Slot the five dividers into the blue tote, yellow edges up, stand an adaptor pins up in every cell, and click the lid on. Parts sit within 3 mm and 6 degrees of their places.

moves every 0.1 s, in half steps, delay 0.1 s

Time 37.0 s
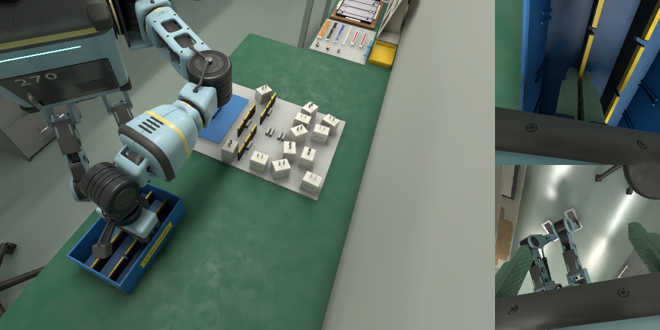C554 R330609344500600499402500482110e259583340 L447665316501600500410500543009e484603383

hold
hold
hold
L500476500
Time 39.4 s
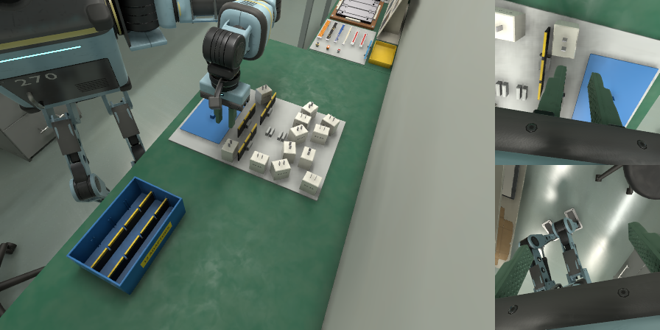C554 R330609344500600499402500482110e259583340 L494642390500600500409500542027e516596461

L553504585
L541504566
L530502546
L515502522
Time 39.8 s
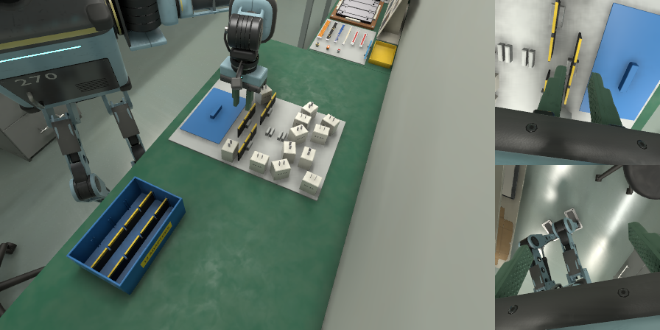C554 R330609344500600499402500482110e259583340 L504643407500600500409500542027e510597482

L504500507
L500500500
hold
L500504500500500500487
L503518509
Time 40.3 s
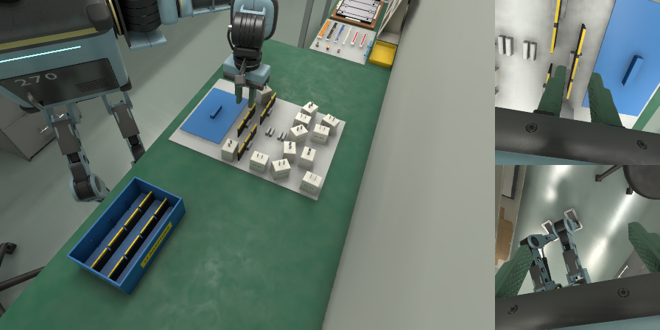C554 R330609344500600499402500482110e259583340 L505643408500600501409500542027e509598485

L505534517e491508522
L508552523e488512528
L509564524e487508529
L504560516e491502520
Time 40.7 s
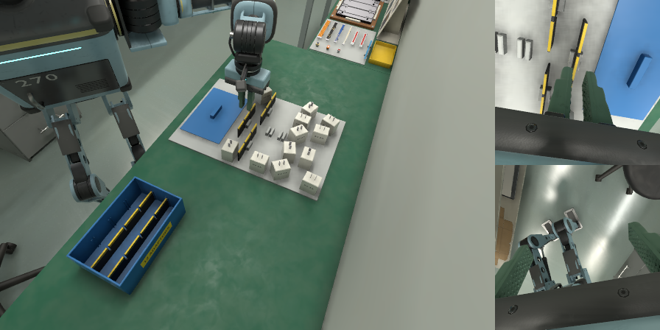C554 R330609344500600499402500482110e259583340 L506650412500600501409500542014e507599488

L500548506e497500508
L500538500e501500501
L501532499e503500500
L500520500e501500499
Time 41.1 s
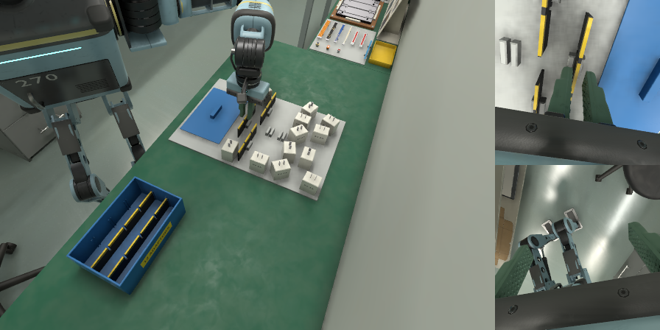C554 R330609344500600499402500482110e259583340 L507661414500600501409500542014e506599490

Le500500500
hold
L500500500500500500486
hold
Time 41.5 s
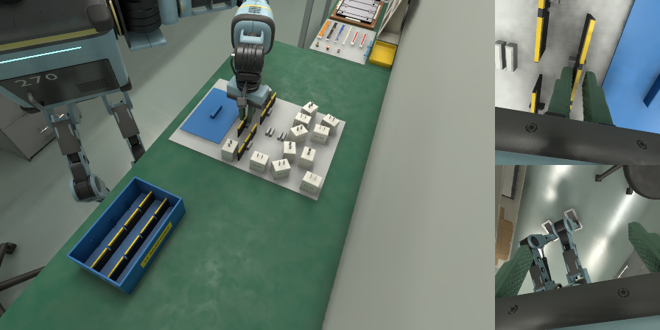C554 R330609344500600499402500482110e259583340 L507664414500600501409500542014e506599490

hold
hold
hold
hold
L496478501
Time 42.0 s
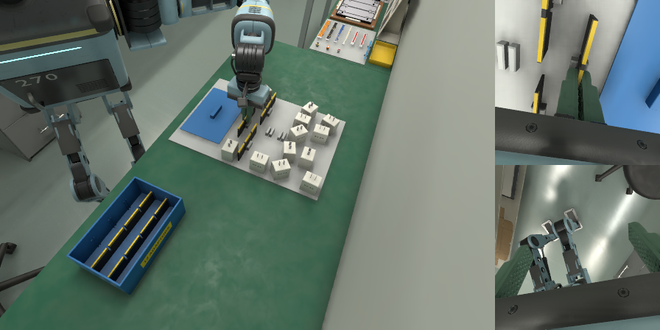C554 R330609344500600499402500482110e259583340 L507664414501600500409501542002e506599490

L496452501
L494424503
L496408498500498500500
L484412477500492500500
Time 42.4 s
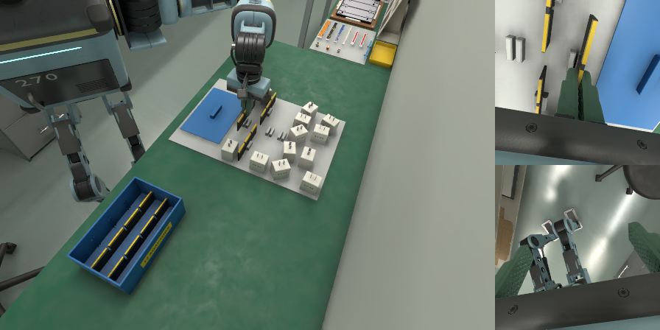C554 R330609344500600499402500482110e259583340 L507654414500600500409500542002e506599491

L470428451500484500500
L453454428500476500500
L444478415500472500500
Re500500500 L441494410500470500500e532484392
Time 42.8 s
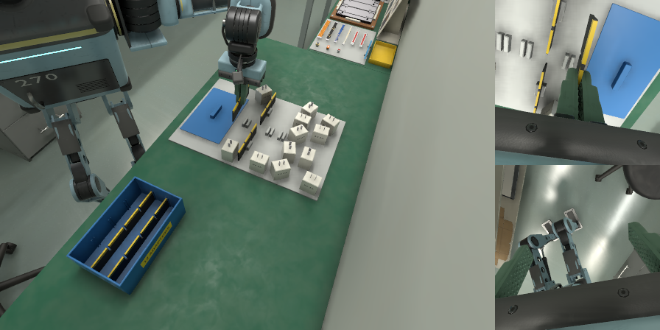C554 R330609344500600499402500482110e259583340 L501639404501600500405501532002e511597480

L441500410499470501500e524480389
L440500408499470501500e517482387
L438504410500470500500e508488387
L441502410500470500500e498486385
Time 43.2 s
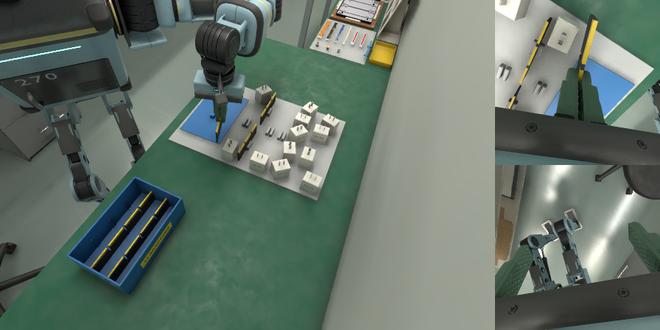C554 R330609344500600499402500482110e259583340 L488638385500600501400500510002e517594455

L441502410499470501500
L441502410497470500500
L441502410497470500500
L440500411500470500500
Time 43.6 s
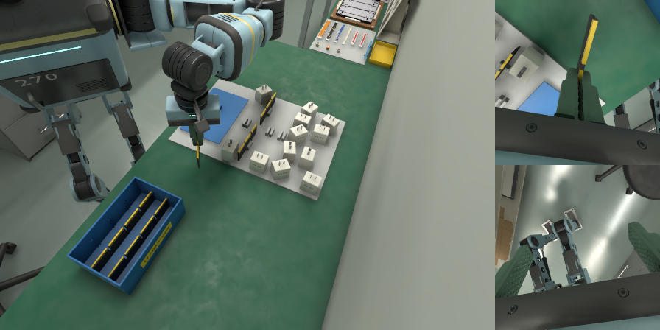C554 R330609344500600499402500482110e259583340 L475639365500600501401500487002e514592430

L438502410500470500500
L440504411500470500500e453492404
L441502410497470500500e447492410
L441500410497470500500e441490415
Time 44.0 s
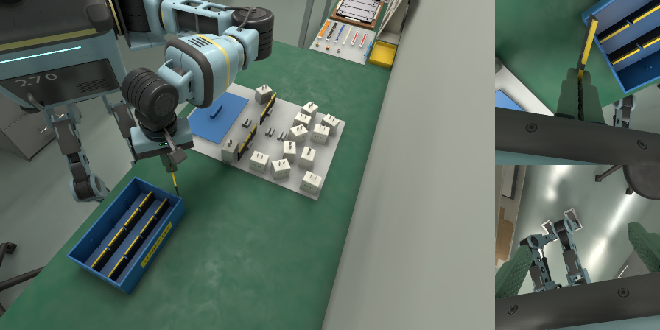C554 R330609344500600499402500482110e259583340 L462640345500600501406501465002e506590408

L441500410499470501500
L441502410499470501500
L443506411499470499500
L442502414499472499500
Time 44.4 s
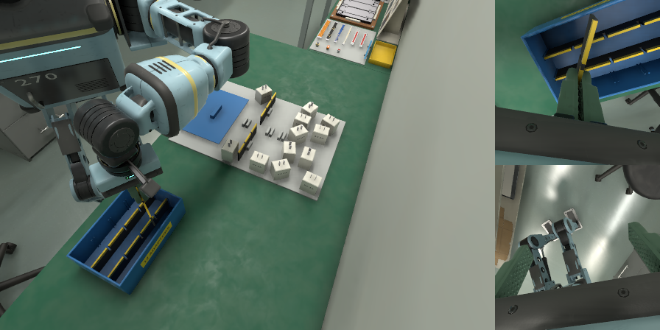C554 R330609344500600499402499482110e259583340 L448640326500600501417500444002e491589389

L448502420500474500500
L460502438499480501500
L474502458497486500500
L488500479
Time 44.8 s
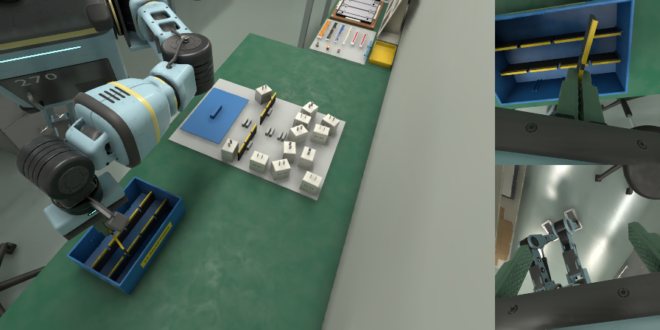C554 R330609344500600499402500482110e259583340 L437640309500600501429501430002e474589376

hold
L503500500500500500500
L503500500
hold
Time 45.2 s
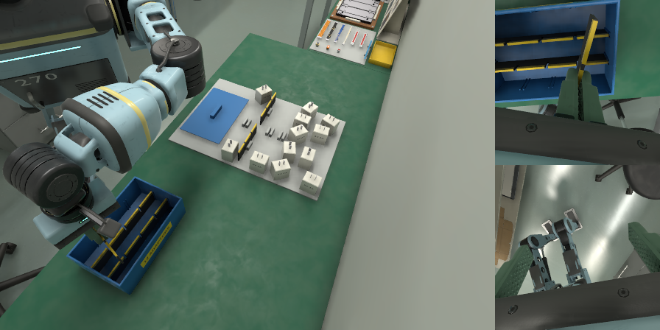C554 R330609344500600499402500482110e259583340 L436641306500600500431500427002e471590375

L500502500
L503518500
L503536500
L503542500500496500500
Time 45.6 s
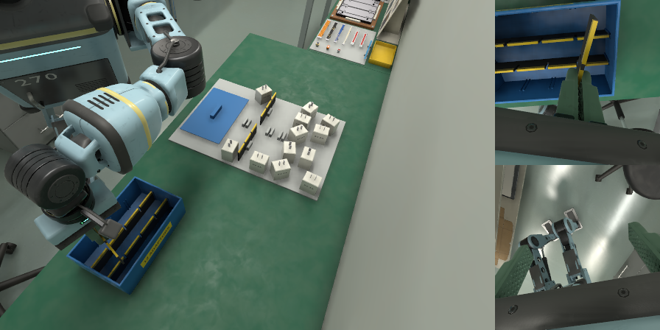C554 R330609344500600499402500482110e259583340 L436642306500600500431500427002e471590375

L501538499500490500500
L500526500500482500500
L500514500500474500500
L500510500500470500500
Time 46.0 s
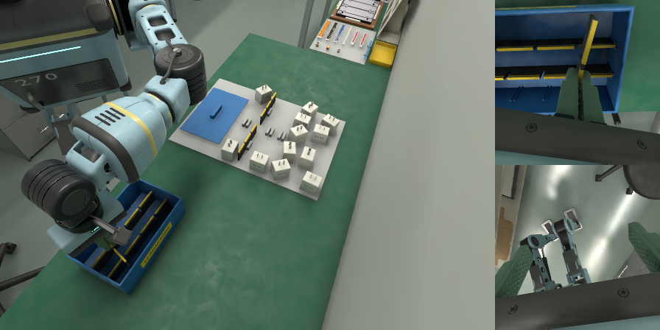C554 R330609344500600499402500482110e259583340 L436650306500600500437500422002e471594375

L500510500500470500500
L500508500500476500500
L500504500500486500500
L500502500500492500500
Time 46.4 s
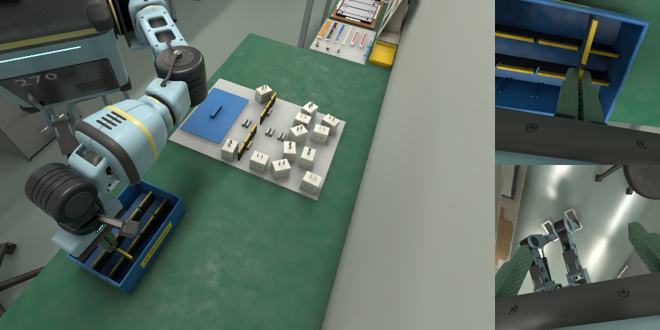C554 R330609344500600499402500482110e259583340 L436652306500600500454500411002e471595375

hold
hold
L500508500500502500500
L499514501
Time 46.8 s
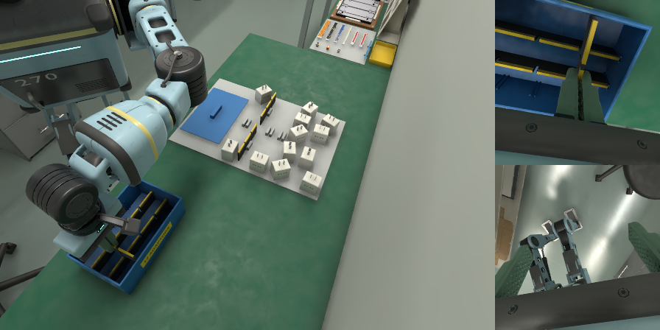C554 R330609344500600499402500482110e259583340 L436652306500600500458500409002e471596375

L499518501
L500518500
L500524500
L500528500
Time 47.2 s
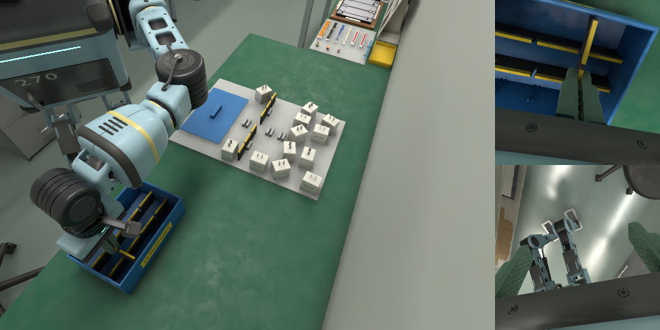C554 R330609344500600499402500482110e259583340 L436656306500600500457500410002e471597375

L500532500
L500534500
L500530500
L500522500
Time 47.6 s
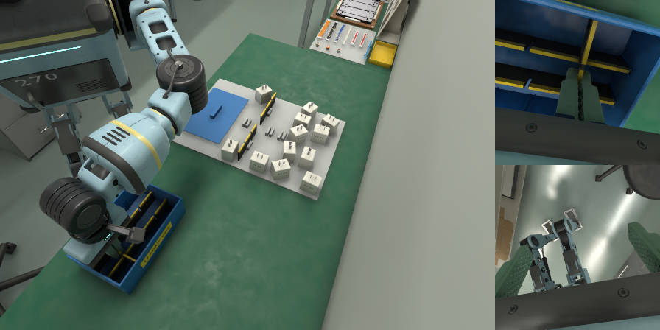C554 R330609344500600499402500482110e259583340 L436663306500600501457501410002e471601375

hold
L500506500
hold
hold
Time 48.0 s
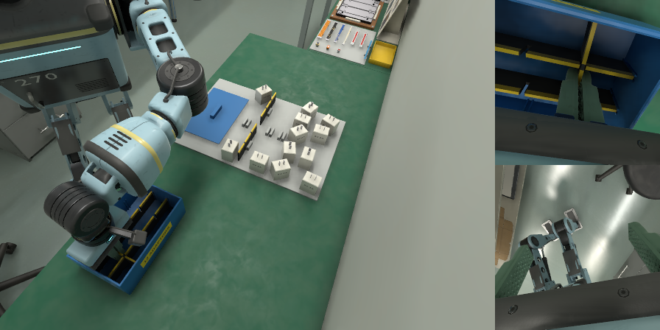C554 R330609344500600499402500482110e259583340 L436665306500600500457500410002e471602375

L500506500500500500512
hold
hold
hold
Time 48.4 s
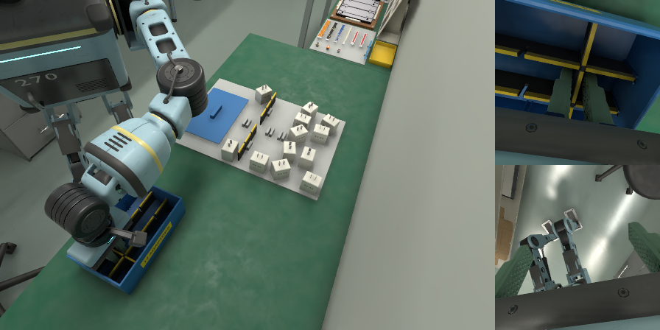C554 R330609344500600499402500482110e259583340 L436666306500600500457500410014e471603375

hold
hold
L500476500
L500450500
L500422500
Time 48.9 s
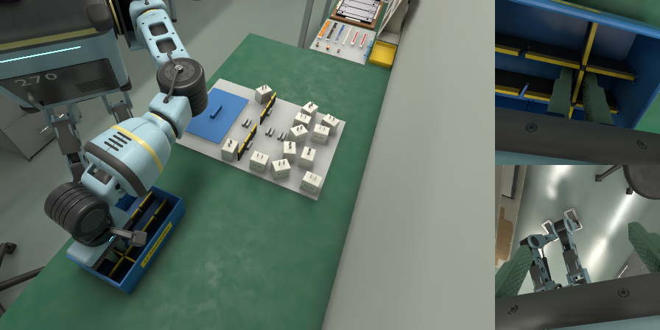C554 R330609344500600499402500482110e259583340 L436664306500600500457500410014e471602375

L503404506500502500513
L516406523500510500500
L534424545500518500500
L552452566500526500500
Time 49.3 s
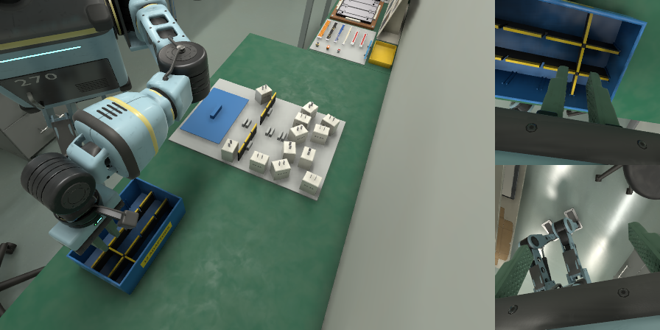C554 R330609344500600499402500482110e259583340 L437645308500600500454500411027e474592376

L563478583501532499500e585482565
L567496591503534500500
L567502591501534501500
L569504589500536500500
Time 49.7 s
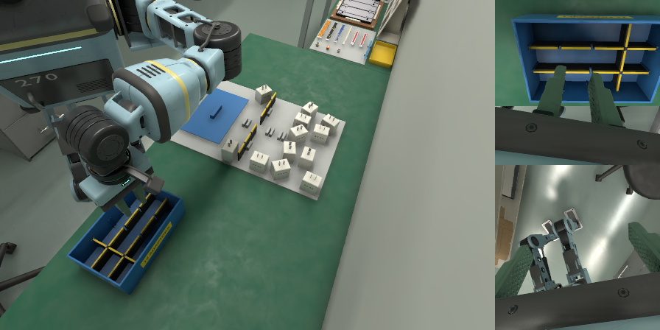C554 R330609344500600499402500482110e259583340 L450638325500600500436500423027e491588390

L567506591501536499500
L567506591503534500500
L567506591503534500500
L569508589500534500500e547508604
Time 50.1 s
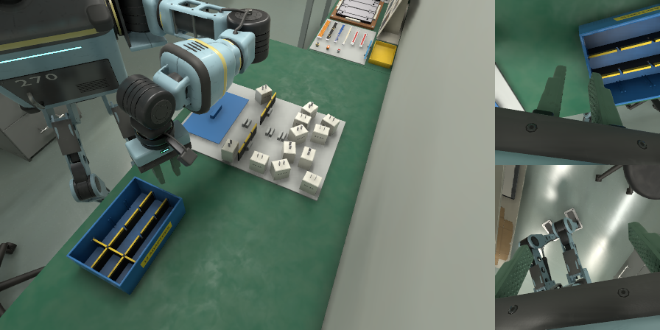C554 R330609344500600499402500482110e259583340 L465639344500600500418500442027e506590409

L569506589500534500500e539506607
L567504591503534500500e530506607
L567506591503536500500
L566506589501536499500
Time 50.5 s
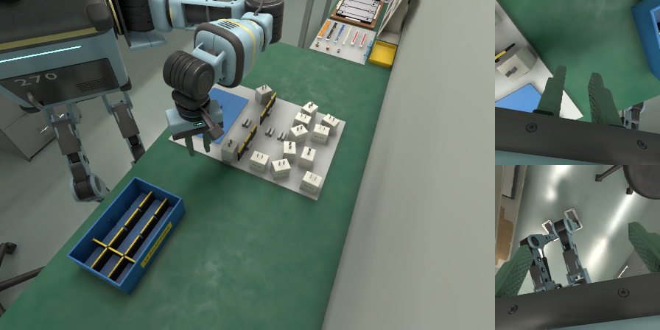C554 R330609344500600499402500482110e259583340 L479640364500600500406500465027e515592432

L566504589500534500500
L566504589500534500500
L569504589501534499500
L569504589501534499500
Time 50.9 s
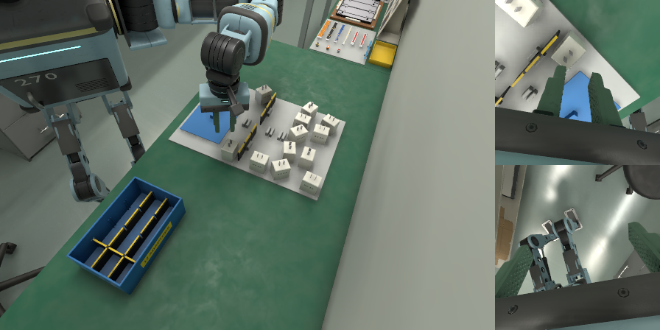C554 R330609344500600499402500482110e259583340 L494641383500600500400500491027e516595457

L566504589501534501500
L566504589501534501500
L567504588501534499500
L565504585501534499500e464512578
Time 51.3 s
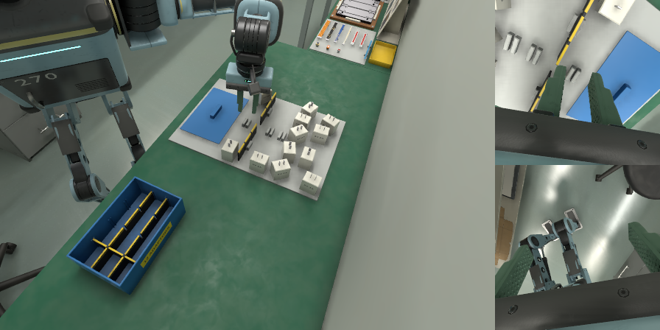C554 R330609344500600499402500482110e259583340 L509642403500600500401500517027e511597480

L559504579500532500500e466514566
L547502563500524500500e473512550
L532502542501516499500
L517502520501510499500
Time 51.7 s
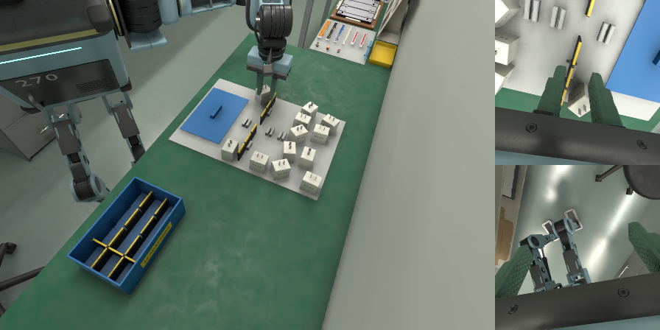C554 R330608344500600499402500482110e259583340 L521643420500600500408500538027e504600494

hold
hold
L500500500
L500504503500500500487
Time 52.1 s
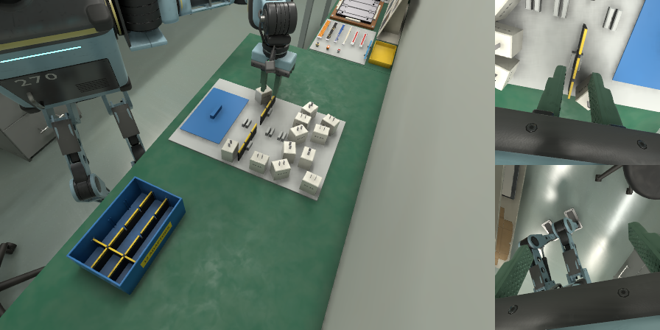C554 R330609344500600499402500482110e259583340 L523643422500600500409500542027e503600496

L503518509
L504536516
L505554523
L505566526
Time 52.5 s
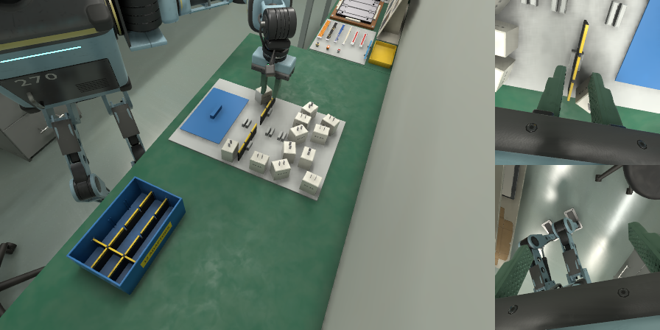C554 R330609344500600499402500482110e259583340 L524648425500600500409500542021e501600498

L504560516
L503548506e499504501
L500540500e501508499
L500534500
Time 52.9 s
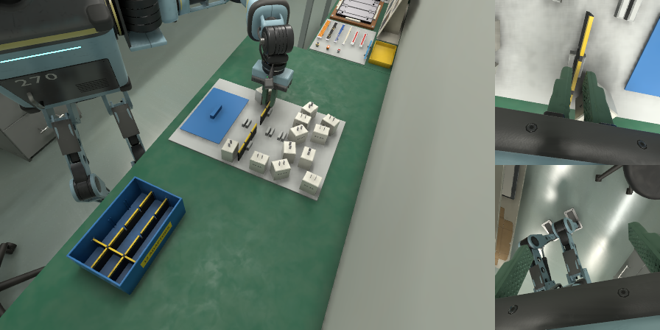C554 R330609344500600499402500482110e259583340 L525661428500600501409500542014e499600500

L500518500
hold
hold
L500500500501500499486
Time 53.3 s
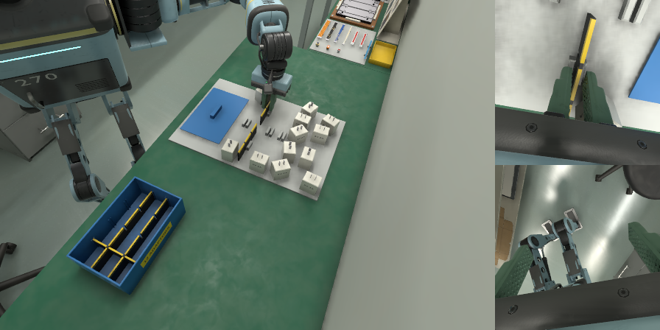C554 R330609344500600499402500482110e259583340 L524664428500600500409500542014e499600500

hold
hold
hold
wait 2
L496480501
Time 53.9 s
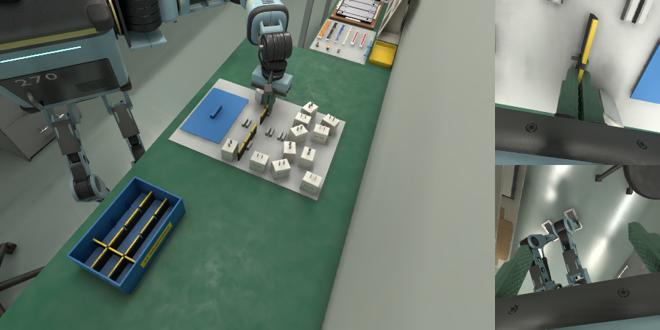C554 R330609344500600499402500482110e259583340 L525664428502600501409501542002e499600500

L496454501
L496426501
L496410498500498500500
L488410479501492501500e517502478
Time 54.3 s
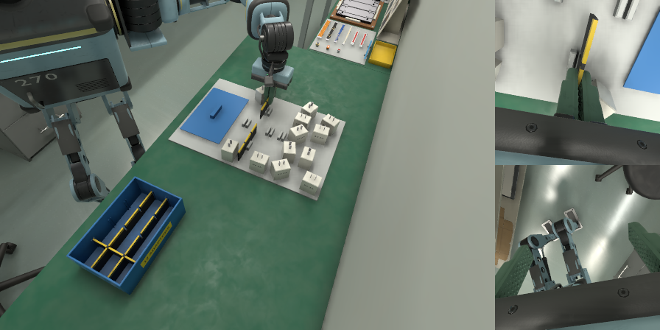C554 R330609344500600499402500482110e259583340 L524655428501600501409501542002e499600501

L477424453501488501500
L466452427500480500500
L458478413500474500500
L451494406500474500500
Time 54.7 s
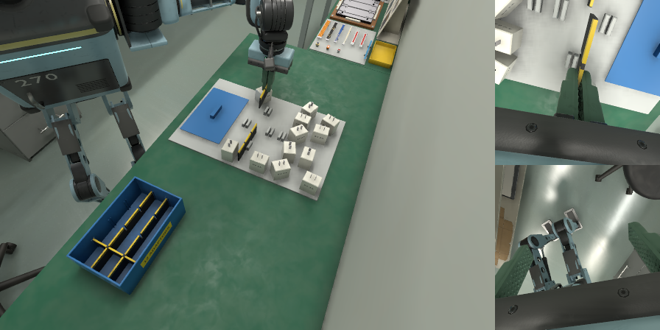C554 R330609344500600499402500482110e259583340 L520639419501600501406501533002e505599492

L447500407499474501500
L443502411499472501500
L441502412500472500500
Re500500500 L437502414500472500500e522486407
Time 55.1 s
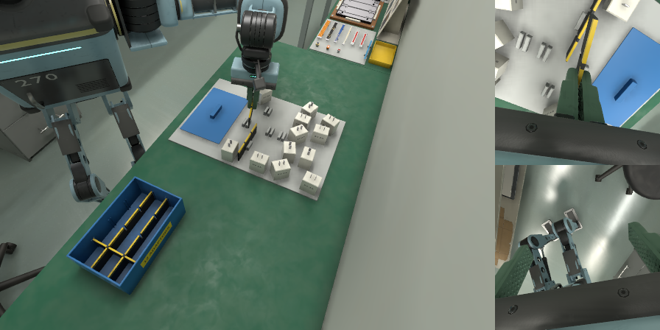C554 R330609344500600499402500482110e259583340 L508638398500600501401500513002e513597474

L435502415497472500500
L435500415497472500500
L434502417500472500500
L432502418500472500500
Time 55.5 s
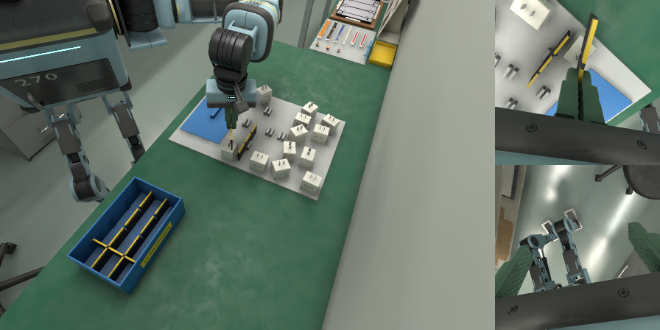C554 R330609344500600499402500482110e259583340 L494639380501600501400501492002e517594452

L432502418499472501500e489484402
L431502419497472500500e481484402
L431500419499472499500
L431502419500472500500
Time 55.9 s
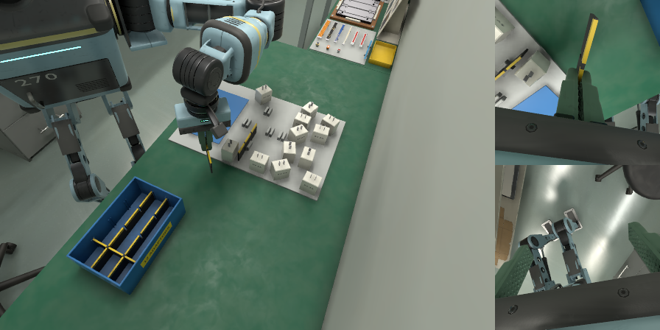C554 R330609344500600499402500482110e259583340 L480639362501600501404501471002e514592430

L431502419499472501500
L428502419497472500500
L430502421497472500500
L430502421500472500500e441492412
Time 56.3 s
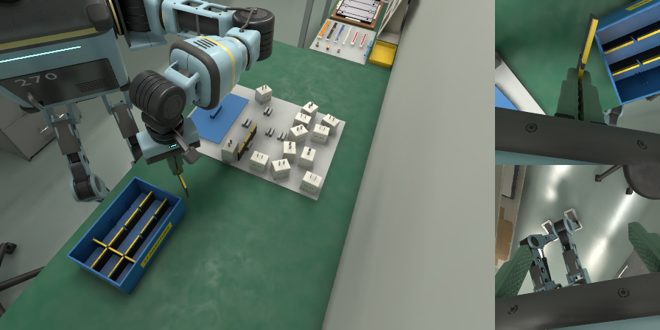C554 R330609344500600499402499482110e259583340 L464640344501600501412501452002e506591408

L430502421500474500500e437492419
L432500424499474501500e434496425
L438500429497476500500e434498433
L452502447499482499500e446498452
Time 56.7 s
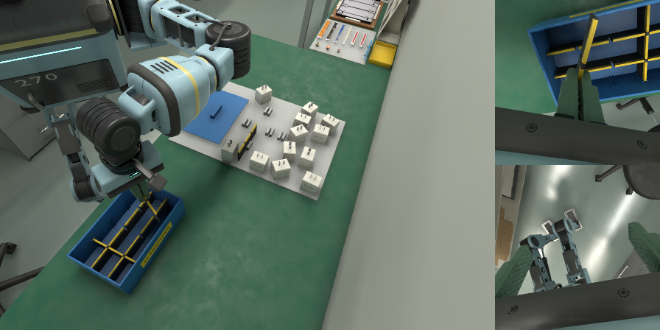C554 R330609344500600499402500482110e259583340 L449640327500600501424501435002e492590390

L467500463499488501500e462496469
L485502481499492501500
hold
hold
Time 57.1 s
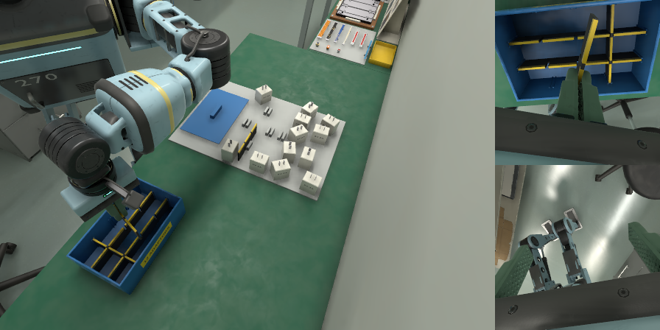C554 R330609344500600499402500482110e259583340 L441640318500600501432501427002e483590383

hold
L501518501
L501536501
L501544501500496500500
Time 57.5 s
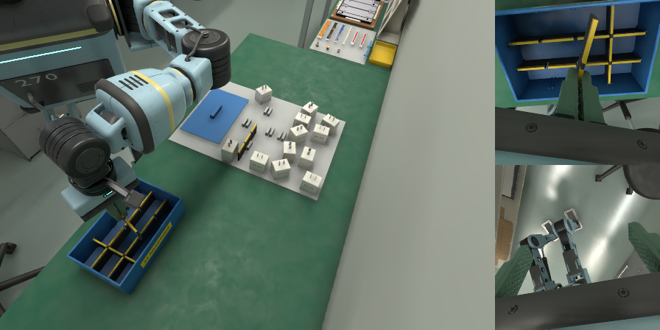C554 R330609344500600499402500482110e259583340 L442642318500600500432500427002e484590383

L500538500500492500500
L500528500500482500500
L500516500500474500500
L500510500500470500500
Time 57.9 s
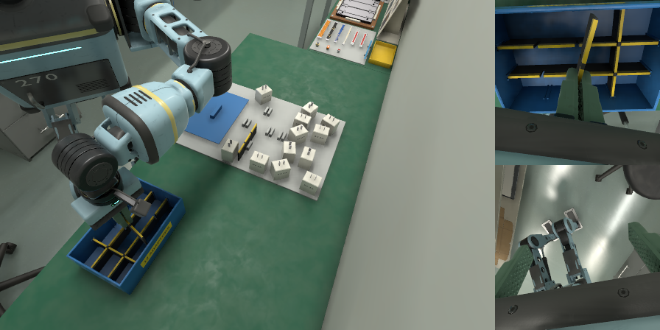C554 R330609344500600499402500482110e259583340 L442650319500600500437501422002e484594383

L500508500500472500500
L500508500500478500500
L500506500500484500500
hold
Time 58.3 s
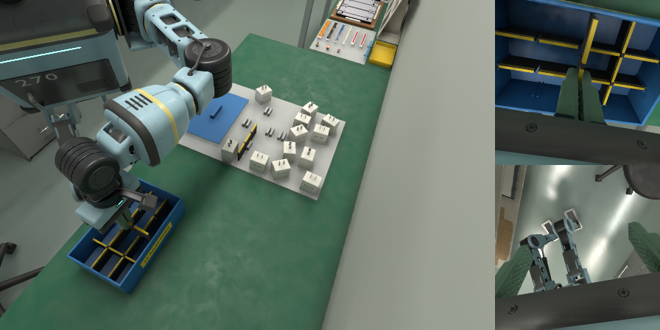C554 R330609344500600499402500482110e259583340 L442652319500600500454500411002e484595383

hold
L503506500
L503514500500498500500
L500518500
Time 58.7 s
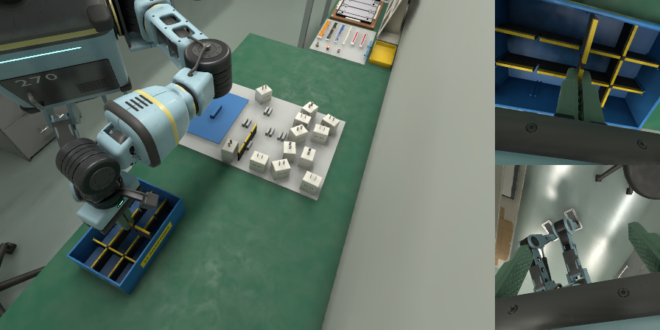C554 R330609344500600499402500482110e259583340 L442653319500600500457500410002e484596383

L500520500
L500524500
L500530500
L500534500
